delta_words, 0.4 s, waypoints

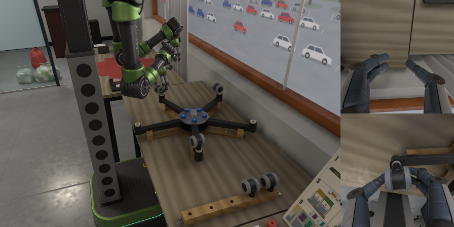R -78 610 1341, -3 100 -8, 62 -4 -78, 41, tips 0 -29 144, 12 30 146, -12 30 146. L 22 517 1610, 9 99 8, -21 -6 98, 36, tips 0 27 145, 12 -26 146, -12 -27 147. Base. Camera 740, -2 50 86, 100 3 0

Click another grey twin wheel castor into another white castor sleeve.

R down 16 near 2 tipaway 0 close 15t500536484i500470489m500470490 L tipaway 0 open 1t500500500i500500500m500499500 B500499500
